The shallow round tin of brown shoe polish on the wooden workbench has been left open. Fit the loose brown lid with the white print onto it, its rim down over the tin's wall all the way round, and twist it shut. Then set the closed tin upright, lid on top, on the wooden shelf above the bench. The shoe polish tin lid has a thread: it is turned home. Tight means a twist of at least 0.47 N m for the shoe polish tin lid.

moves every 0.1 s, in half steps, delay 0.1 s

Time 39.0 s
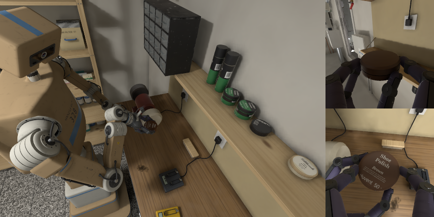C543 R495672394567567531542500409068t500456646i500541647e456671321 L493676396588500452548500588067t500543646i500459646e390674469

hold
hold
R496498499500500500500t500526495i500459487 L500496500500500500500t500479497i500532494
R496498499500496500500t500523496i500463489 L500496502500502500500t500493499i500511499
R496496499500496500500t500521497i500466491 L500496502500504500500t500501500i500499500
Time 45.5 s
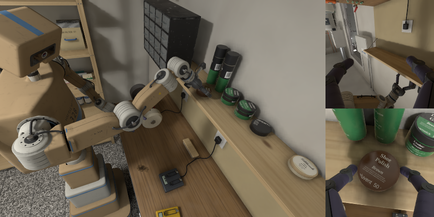C543 R560616409566567534545500411091t500444646i500551647e474612355 L478683406586500448552500586098t500558646i500443646e376674479

R483492489502500498500
R472490483503500495500t500501500i500501500
R461488478503500495500
R454486475503500493500
R452488475503500493500
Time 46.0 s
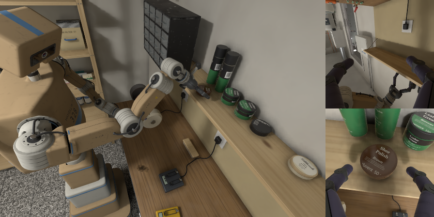C543 R552613405569563535546500411100t500441646i500558647e474624353 L478683406586500448552500586098t500558646i500443646e376674479

R452492475503500493500
R452492475503500493500
R454494475503502495500
R456494476503500495500
R468496484503500495500
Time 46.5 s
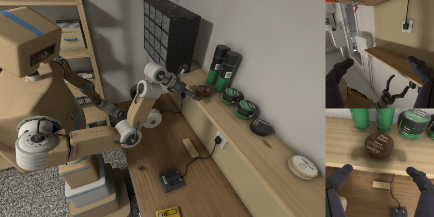C543 R540612399573557538546500411100t500441646i500558647e473636350 L478683406586500448552500586098t500558646i500443646e376674479

R480496490
hold
R495498497
hold
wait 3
R498494498
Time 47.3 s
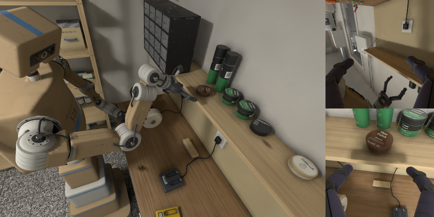C543 R538612398574556538545500411100t500441646i500558647e473637349 L478683406586500448552500586098t500558646i500443646e376674479

hold
hold
R498498498
hold
hold
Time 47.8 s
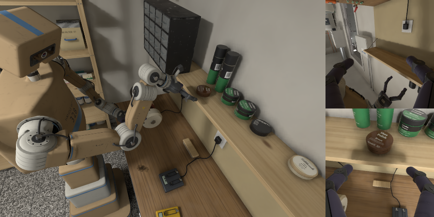C543 R538612398574556538545500411100t500441646i500558647e473637349 L478683406586500448552500586098t500558646i500443646e376674479

hold
hold
hold
hold
hold
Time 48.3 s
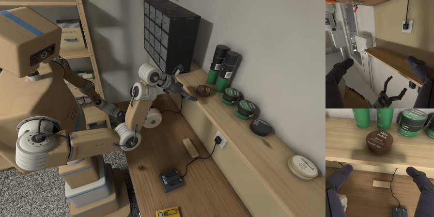C543 R538612398574556538545500411100t500441646i500558647e473637349 L478683406586500448552500586098t500558646i500443646e376674479

done
